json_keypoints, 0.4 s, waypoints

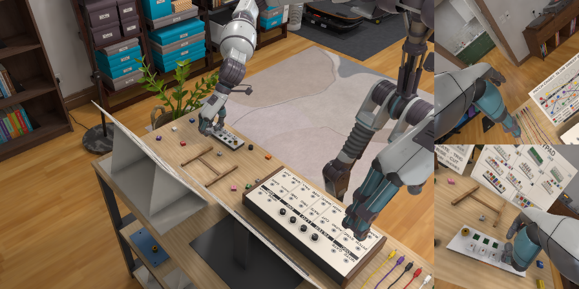R 636 -298 26, 0 1 -100, 99 13 0, 2, tips 23 42 130, 26 76 135, 8 54 93. L 768 488 482, 0 0 -100, -100 0 0, 119, tips 22 14 152, 30 -130 154, 6 -130 154. Base. Camera 1186 669 936, -38 -65 -66, -86 52 -1
{"right": {"points": [636.3, -298.6, 145.6, 624.7, -299.1, 25.6, 647.0, -296.3, 25.5], "thumb": [23.0, 42.1, 129.6], "index": [26.5, 75.6, 135.3], "middle": [8.5, 54.2, 92.8]}, "left": {"points": [768.1, 488.4, 602.3, 698.7, 488.3, 482.3, 837.6, 488.2, 482.4], "thumb": [21.5, 13.5, 151.9], "index": [29.9, -129.7, 153.6], "middle": [5.8, -130.2, 154.5]}, "base": [0.0, 0.0, 0.000]}

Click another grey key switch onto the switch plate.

{"right": {"points": [644.0, -282.3, 157.2, 627.8, -284.4, 37.3, 659.3, -280.2, 37.2], "thumb": [26.3, 33.7, 137.7], "index": [26.5, 78.6, 135.3], "middle": [8.4, 54.8, 92.8]}, "left": {"points": [770.8, 487.4, 602.9, 701.2, 487.4, 482.9, 840.2, 487.3, 482.8]}, "base": [0.4, 0.7, 0.001]}
